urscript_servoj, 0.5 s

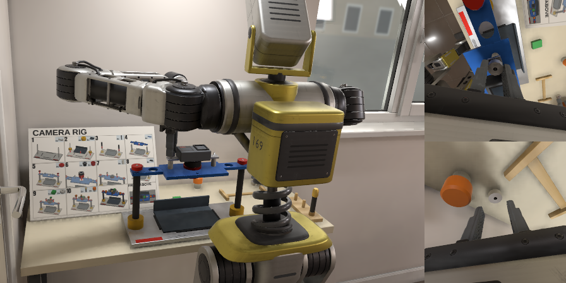R joints 69 32 -99 40 -68 51 123, 594 -283 49, 20 28 -94, -82 57 0, 40. L joints 94 50 -94 128 -88 88 -44, 335 161 264, 0 0 -100, 85 -52 0, 25. Torso joints 477. Base. Camera -772 477 668, 88 -36 -30, -35 -93 8
servoj([1.2038, 0.5502, -1.7308, 0.6958, -1.1801, 0.8849, 2.1549]) # right
rq_move(161) # right
servoj([1.6329, 0.8801, -1.6323, 2.2351, -1.5432, 1.5329, -0.7635]) # left
rq_move(197) # left
set_torso([0.477])
set_base([0.000, 0.000, 0.0000])

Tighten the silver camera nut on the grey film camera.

servoj([1.1923, 0.5377, -1.7258, 0.6714, -1.1743, 0.8828, 2.1391]) # right
servoj([1.6200, 0.8829, -1.6364, 2.2390, -1.5620, 1.5237, 0.1226]) # left
rq_move(162) # left
set_torso([0.482])
set_base([0.000, 0.000, 0.0001])
